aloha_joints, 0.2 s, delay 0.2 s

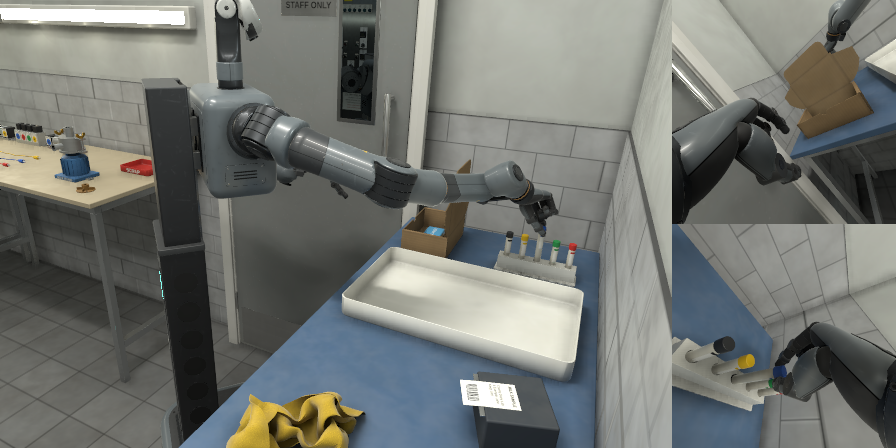R joints 53 57 -60 71 44 -30 9, 789 -366 139, 38 -33 -87, 86 47 20, 5, tips 16 30 123, 24 58 125, 6 44 69, -13 40 61. L joints -11 65 -36 134 -33 -26 79, 457 131 128, 51 -25 -82, -74 36 -57, 33, tips 17 -12 124, 27 -80 125, 6 -44 75, -13 -40 66. Torso joints 707. Base. Camera -192 -1266 639, 36 85 -38, 92 -38 2
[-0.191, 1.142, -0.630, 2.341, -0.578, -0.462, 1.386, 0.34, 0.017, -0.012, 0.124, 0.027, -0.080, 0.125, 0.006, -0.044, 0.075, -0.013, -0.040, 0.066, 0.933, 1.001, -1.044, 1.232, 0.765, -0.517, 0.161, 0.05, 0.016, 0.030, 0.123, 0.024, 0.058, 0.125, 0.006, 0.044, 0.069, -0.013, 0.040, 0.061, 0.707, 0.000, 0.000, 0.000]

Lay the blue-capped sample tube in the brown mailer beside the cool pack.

[-0.195, 1.138, -0.630, 2.338, -0.583, -0.459, 1.386, 0.34, 0.016, -0.013, 0.124, 0.026, -0.080, 0.125, 0.006, -0.044, 0.075, -0.013, -0.040, 0.067, 1.006, 1.088, -1.011, 1.351, 0.803, -0.650, 0.221, 0.00, 0.019, 0.040, 0.120, 0.024, 0.049, 0.121, 0.006, 0.044, 0.066, -0.013, 0.040, 0.058, 0.708, 0.000, 0.000, 0.000]
